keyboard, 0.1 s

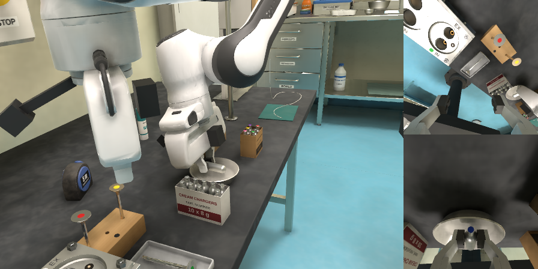R -10 343 638, 19 98 -10, 44 0 90, 17. L -107 164 337, 2 100 1, -32 0 95, 62. Camera 1075, -2 39 92, 100 6 0

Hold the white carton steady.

R> r19 s2 i2 j3 x17
